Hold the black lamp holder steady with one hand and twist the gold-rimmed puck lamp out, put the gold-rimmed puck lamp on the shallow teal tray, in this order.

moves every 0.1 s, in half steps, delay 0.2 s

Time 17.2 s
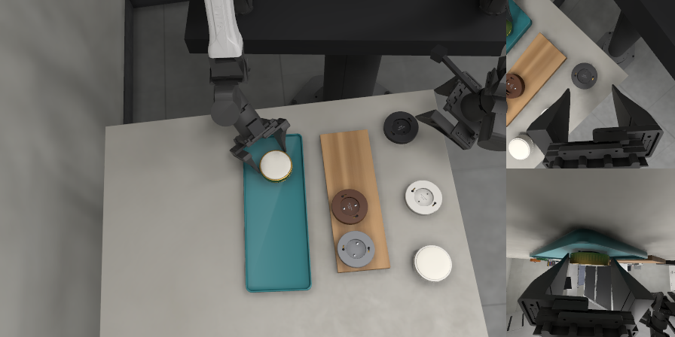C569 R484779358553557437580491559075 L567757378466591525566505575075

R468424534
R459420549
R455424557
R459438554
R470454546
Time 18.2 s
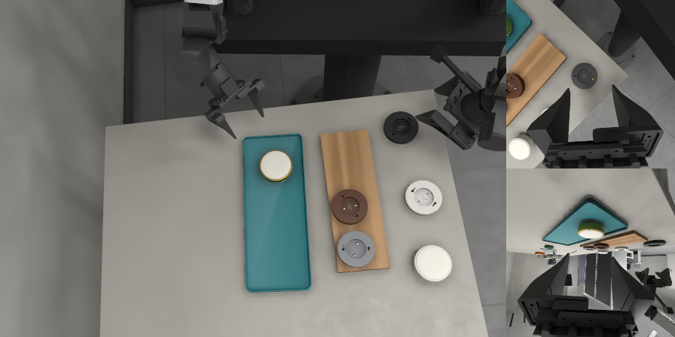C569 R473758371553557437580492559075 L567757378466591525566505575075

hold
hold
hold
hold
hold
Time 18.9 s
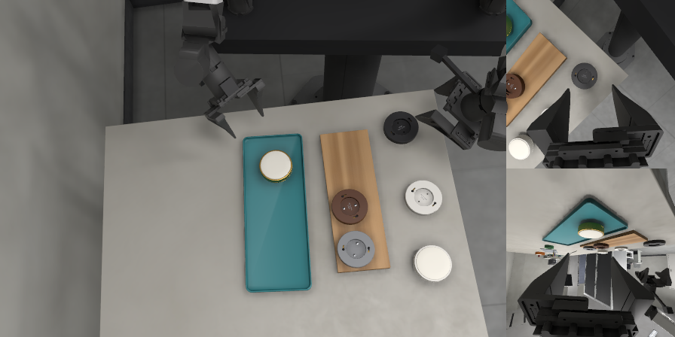C569 R473758371553557437580492559075 L567757378466591525566505575075

done
